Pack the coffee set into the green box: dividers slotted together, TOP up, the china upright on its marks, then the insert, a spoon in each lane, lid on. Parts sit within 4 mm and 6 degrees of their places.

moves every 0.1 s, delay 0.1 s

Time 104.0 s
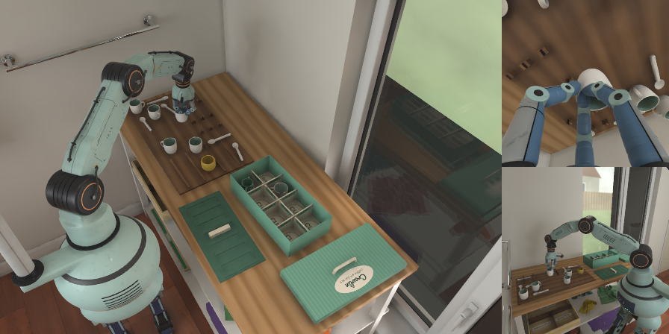C547 R434786601491599506414489549000t500485646i505500646m496500645e405694524

R524477474500508500500
R530487468500509500500
R532495466500510500500
R534498465500511500500
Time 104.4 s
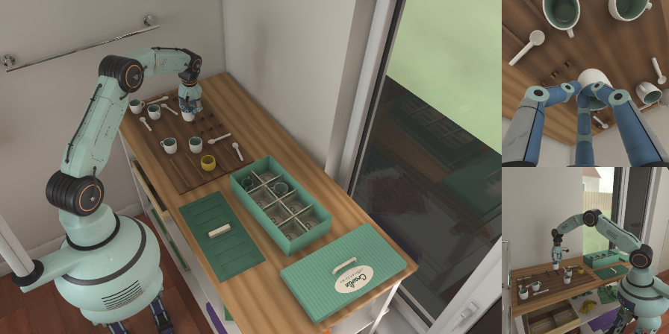C547 R445778589492599508420489559000t500485646i505500646m496500645e408683517

R533498465500510500500
R533498465500510500500
R534498465500511499500
R533499465499511499500
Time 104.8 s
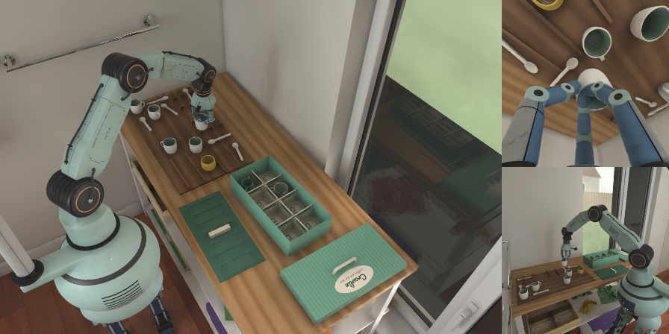C547 R459778573493599510431488571000t500485646i505500646m496500645e414676508

R533499465499510500500
R533498464500511500500
R533498465500511499500
R533498465500510499500
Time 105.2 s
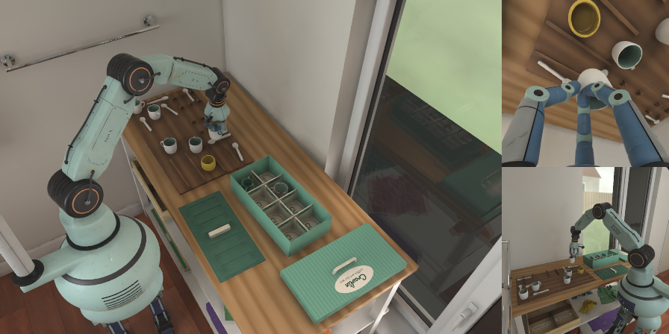C547 R474777557495599511444488582000t500485646i505500646m496500645e420673501

R532498466500510500500
R532498466500511500500
R533499465500511500500
R534499464500510499500
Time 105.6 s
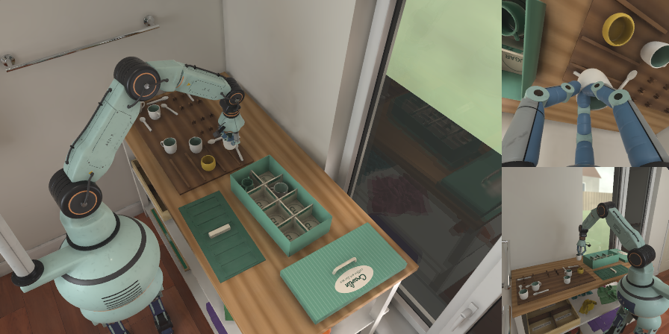C547 R489776542497599512457488590000t500485646i505500646m496500645e426671494

R533498466500510499500
R533498465500511499500
R533498465500511500500
R534498465500510500500
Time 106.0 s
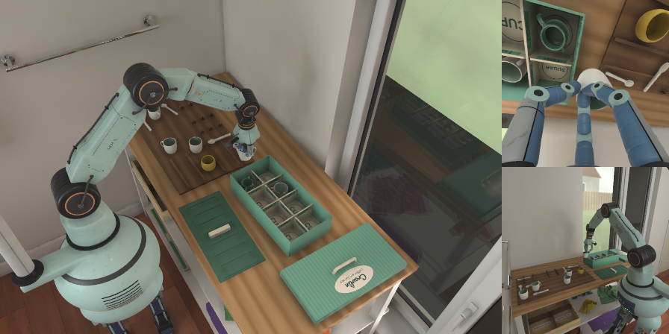C547 R503776526500599513472487595000t500485646i505500646m496500645e433672487

R534499465500511499500
R534498465500511499500
R533498465500510499500
R533499465500510499500
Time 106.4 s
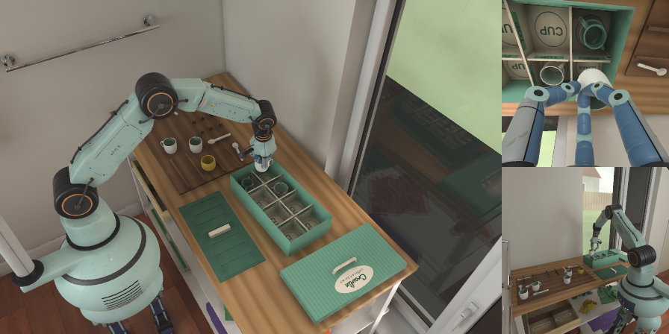C547 R518775511502599513488487598000t500485645i505500646m496500645e441675479

R533499465500511499500
R534498465500511499500
R534498465500511499500
R533501465500511499500
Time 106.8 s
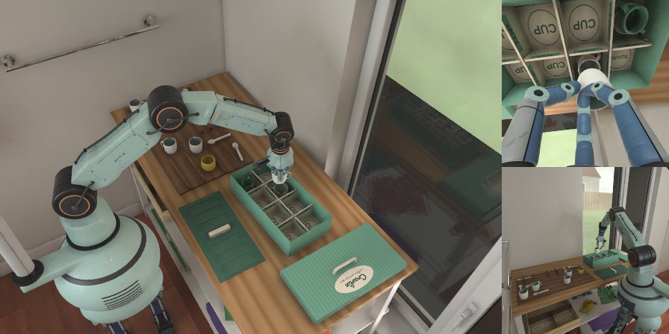C547 R533774495505599513504487599000t500485645i505500646m496500645e449680472

R531504467500510499500
R523514476500507499500
R515523485500505500500
R506519493
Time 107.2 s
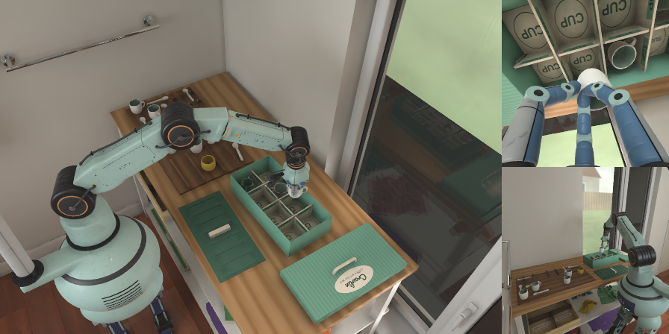C547 R544778483507599512516487598000t500485645i505500646m496500645e457689464

R501511498
R499504500
hold
hold
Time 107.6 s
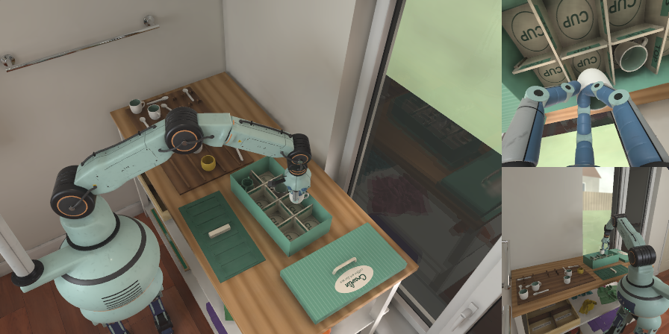C547 R545783481507599512518487598000t500485645i505500646m496500645e459693464

hold
R500510502497500499500
R501521504495500499500
R500528504
R500528501
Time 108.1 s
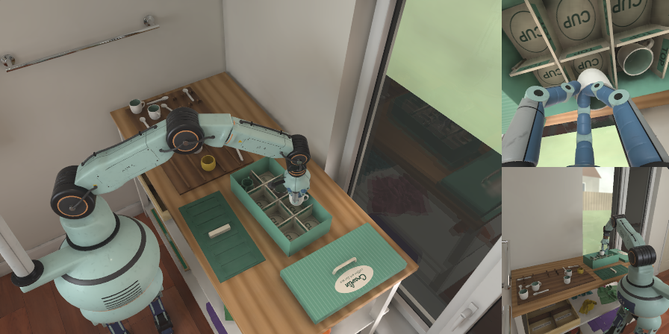C547 R545787482508599508518490598000t500485645i505500646m496500645e460695465

R500524499
R500517500
R500514501
R500511500
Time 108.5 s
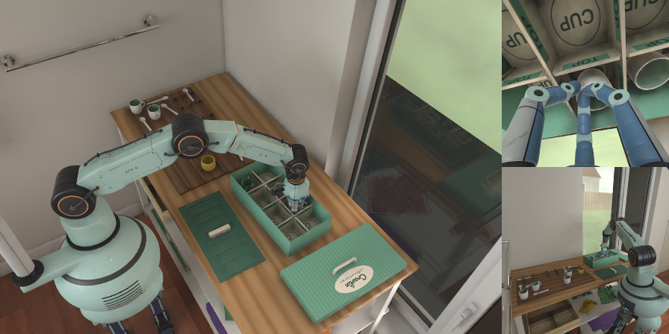C547 R545798482508599508518491598000t500485645i505500646m496500645e462700466

R500506499
hold
R500500500
hold
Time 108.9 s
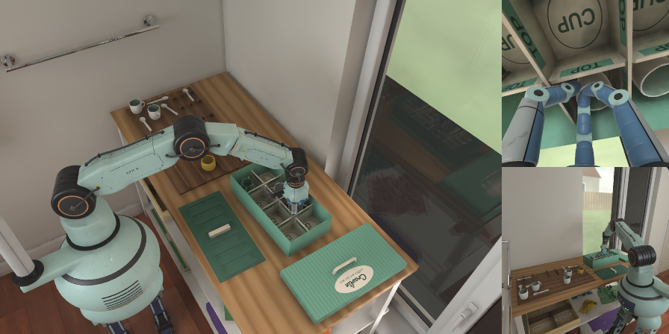C547 R546801482508599508518491598000t500485645i505500646m496500645e463702466

Rt500499498i493499496m505500497
Rt500492499i502504500m497504501
Rt500494498
Rt500492499
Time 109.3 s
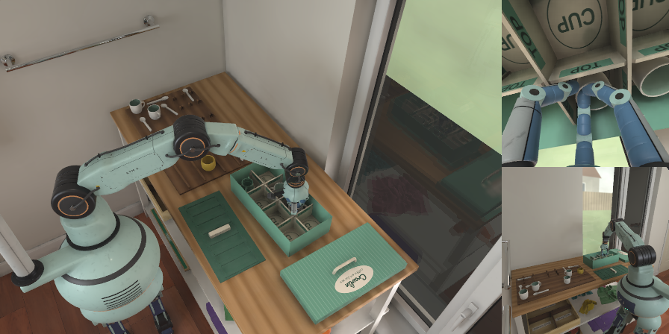C547 R546801482508599508518491598006t500481645i507502646m493502646e463702466

Rt500497501
Rt500499503
Rt500503503
Rt500505503
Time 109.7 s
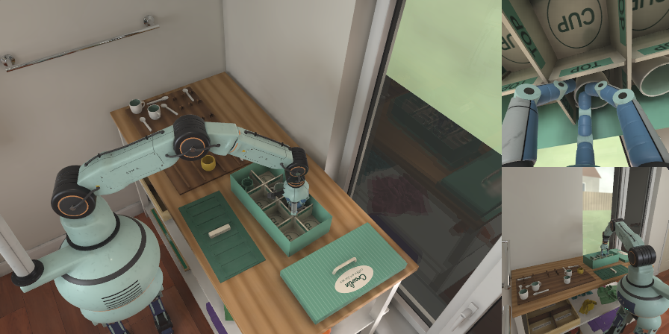C547 R546801482508599508518491598010t500477646i507504646m492504647e463702466

Rt500506502i499500501
Rt500501500
Rt500498498
Rt500493498i499500500
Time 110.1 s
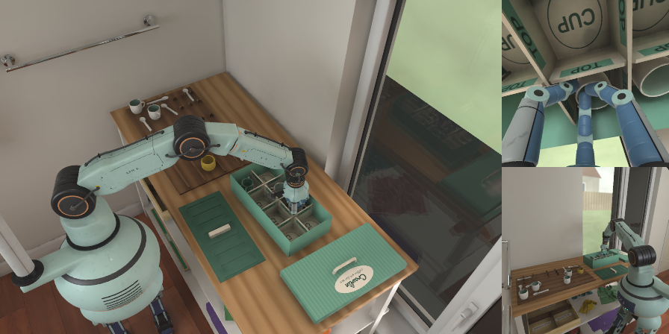C547 R546801482508599508518491598007t500481648i507504647m492504647e463702466

Rt500496498
R500498500t500498500
R499489500t500500501i500500499m501500500
R498476501t500501501
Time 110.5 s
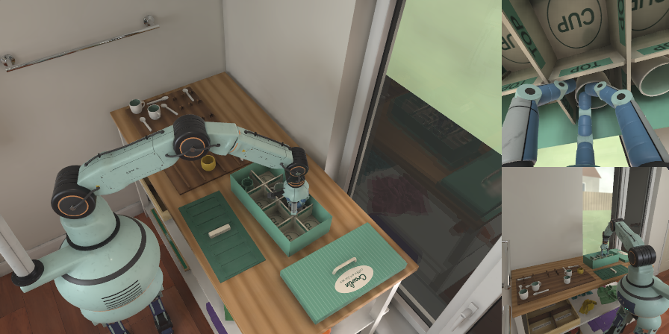C547 R545800482508599508518491598010t500477646i507504647m492504647e463702466

R492462505500501501500t500501501
R483455511
R468464520500501501500t500499500
R455478528500502501500
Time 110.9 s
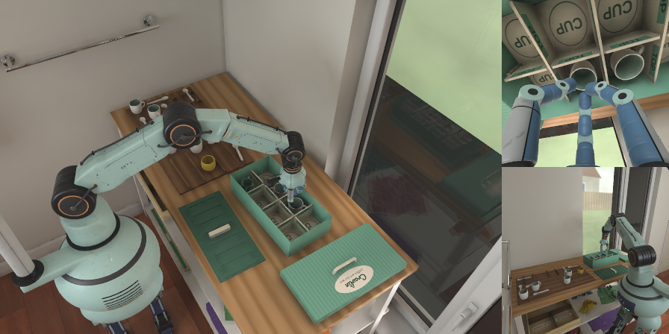C547 R540784486508599508519491598010t500478647i507504647m492504647e457691467

R449491532500502501500
R447500533501502501500
R447504532501502501500
R448504532500503502500
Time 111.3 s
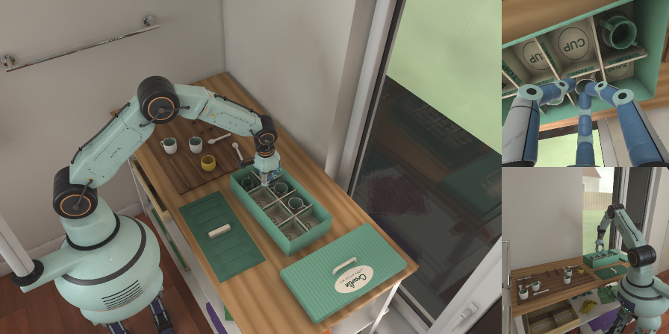C547 R518781500508599509522490597010t500477647i507504647m493504647e443675475

R447505532
R448505532500502501500
R448504532501502501500
R448504532501502502500
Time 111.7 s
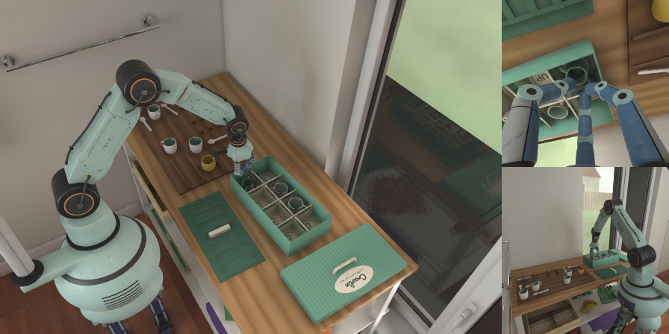C547 R495783515507599508526490596010t500477647i507504647m493504647e430667482

R447505532501503502500
R448505532
R448504532500502501500
R448504532501502501500
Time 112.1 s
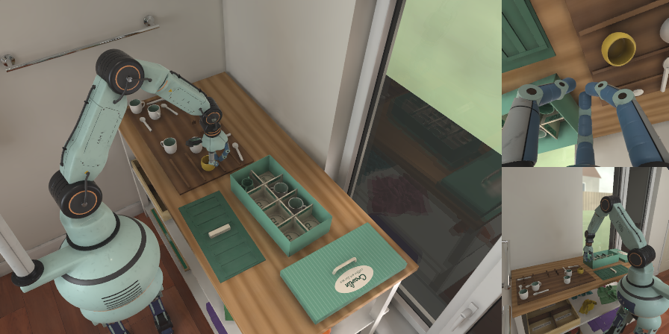C547 R471785529506599509529489595010t500477647i507504647m493504647e417662489

R448505533501502501500
R449504533501502501500
R448505532501502502500
R447505532501502502500
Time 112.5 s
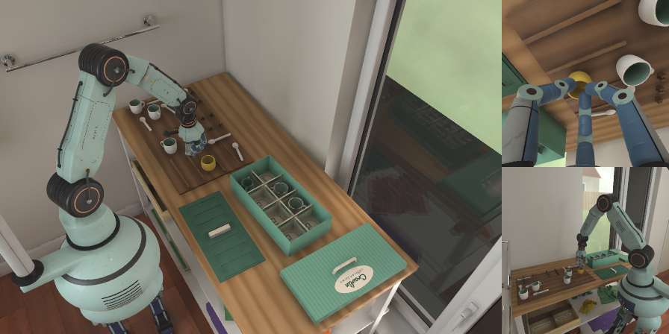C547 R448787544506599510532489594010t500477647i507504647m493504647e405661495

R448504533501502501500
R450504532501502501500
R457504526500502501500
R467503521500502501500
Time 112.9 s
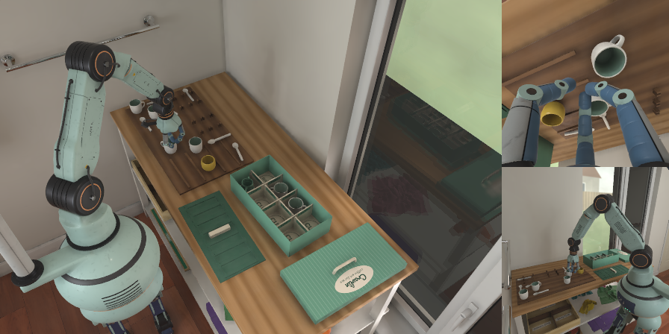C547 R426789558505599510536489593010t500477647i507504647m493504647e395662501

R482504512
R494506504501500501500
R500504500
hold
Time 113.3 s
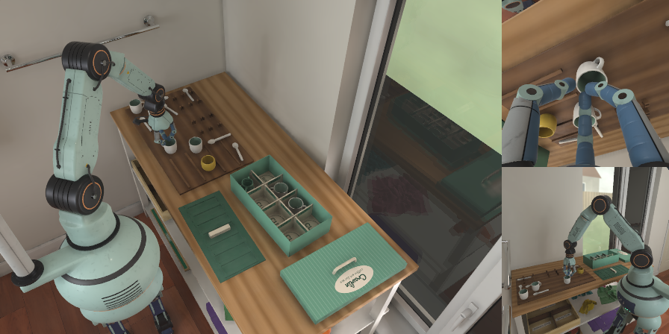C547 R419791562505599510537489592010t500477647i507504647m493504647e391664504

hold
hold
R501507500500497500500
R501515500500495500500
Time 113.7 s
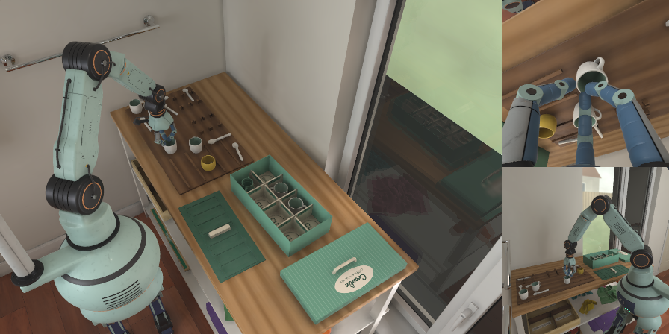C547 R419792562504599511536488592010t500477647i507504647m493504647e391664504

R501516501
R500513500500499500500
R500512500500499500500
R500511500
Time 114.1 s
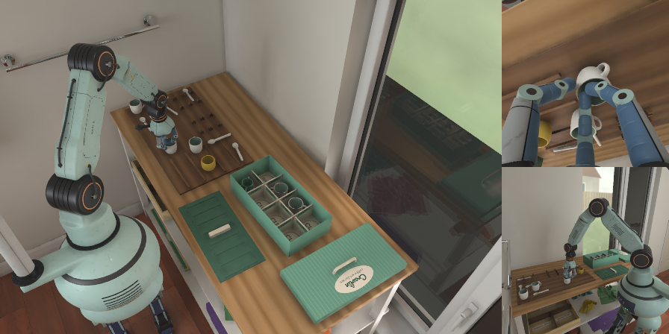C547 R419798562504599511532489594010t500477647i507504647m493504647e392667508

R500507500
hold
Ri500499501m499500500
Rm498500500
Rt500505500i497498500m503498500
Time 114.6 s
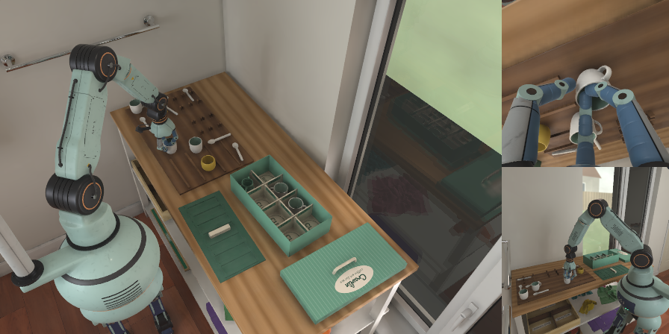C547 R419800562504599511532488594009t500477647i507504646m494504646e393669509

hold
Rt500505500
Rt500505500
Rt500503499i494497497m506497497
